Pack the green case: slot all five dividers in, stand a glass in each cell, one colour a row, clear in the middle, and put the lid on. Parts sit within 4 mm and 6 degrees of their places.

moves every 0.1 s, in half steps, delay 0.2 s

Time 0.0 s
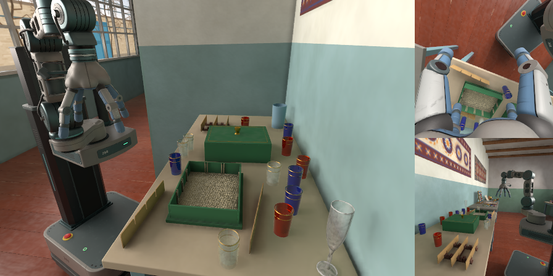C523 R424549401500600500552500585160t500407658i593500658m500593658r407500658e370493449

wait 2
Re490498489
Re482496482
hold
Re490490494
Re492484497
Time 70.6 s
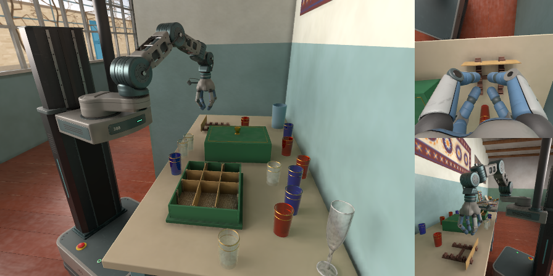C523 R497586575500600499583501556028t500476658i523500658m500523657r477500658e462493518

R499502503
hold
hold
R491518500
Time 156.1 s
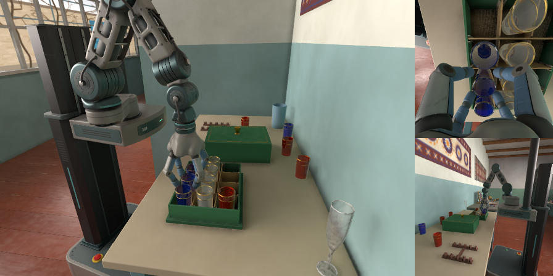C523 R483598406500600500560500420063t500459657i540500657m500541657r460500657e452469417

R521436508
R546438514
R573450523499502498500
R592468530
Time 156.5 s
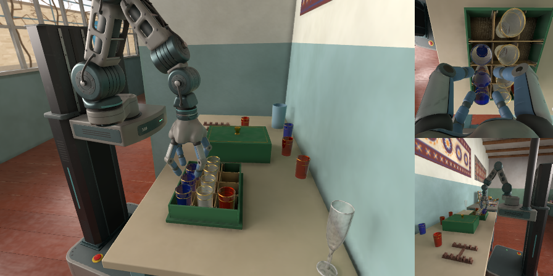C523 R486587407500600500560500420062t500459657i540500657m500541657r460500657e445465420

R602484535499500496500
R604496535e564522513
R604502535498500494500
R603504533500500492500
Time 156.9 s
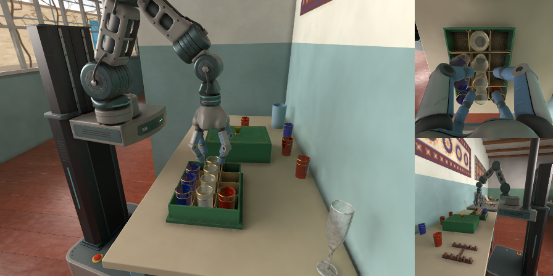C523 R505581413502600499559498419062t500459657i540500657m500541657r460500657e452465424

R604504535500500492500
R604504535500500492500
R601504533497500490500
R601506533497500490500
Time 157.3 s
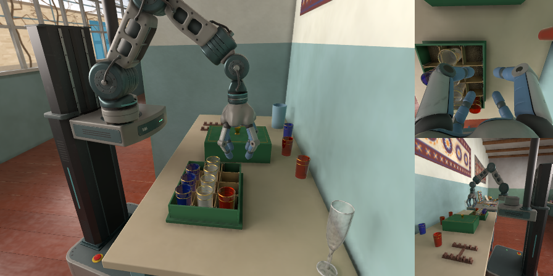C523 R527582420506600499559496419062t500459657i540500657m500541657r460500657e466470427

R604506535500500492500
R604508535500498492500
R601510533498498492500
R601510533498500492500
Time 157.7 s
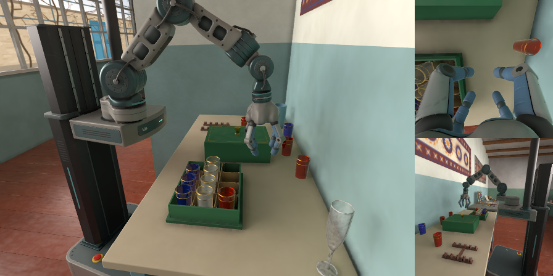C523 R549583427511599498559492419062t500459657i540500657m500541657r460500657e480477432

R601512533
R596516531500500494500
R587520529
R569520522499500496500
